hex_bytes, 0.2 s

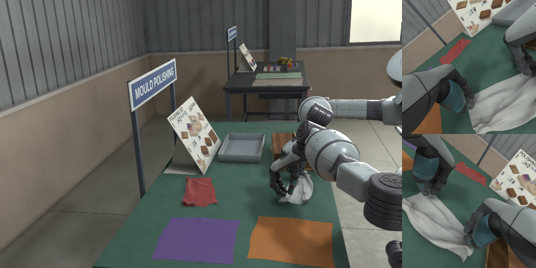R 360 692 1526, 13 99 -1, -98 13 13, 2, tips 22 45 153, 30 67 155, 6 69 154. L 285 693 1360, 12 99 -4, 94 -13 -31, 1, tips 22 -46 153, 30 -67 155, 6 -69 154. Base. Camera 733, -2 31 95, 100 6 0

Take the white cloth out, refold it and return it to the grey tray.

7E981A837800800800FFF80181E8018008008008007EC8018027D582C800800800FFF8017E280180080C801800812801800800800
